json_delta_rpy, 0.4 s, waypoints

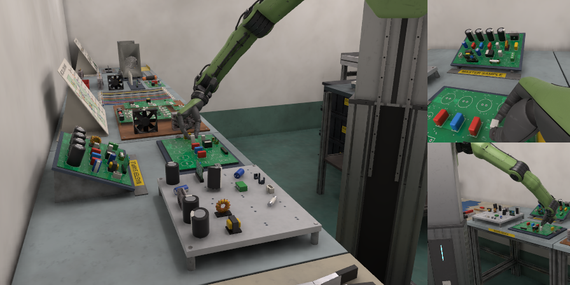R 157 -596 8, 38 46 -80, 72 -69 -6, 1, tips 15 36 124, 16 59 125, 7 45 62, -10 43 55. Base. Camera 1201 89 414, -82 -47 -33, -49 87 -2

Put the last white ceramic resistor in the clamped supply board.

{"arm": {"position": {"x": 2.6, "y": 0.6, "z": -4.3}, "rotation": {"roll": -1.5, "pitch": 1.6, "yaw": 0.5}, "thumb": {"thumb_x": 1.7, "thumb_y": 19.9, "thumb_z": -7.5}, "index": {"index_x": 3.0, "index_y": -17.7, "index_z": -7.0}, "middle": {"middle_x": -0.1, "middle_y": -0.5, "middle_z": 0.6}, "ring": {"ring_x": 0.0, "ring_y": -0.4, "ring_z": 0.3}}}
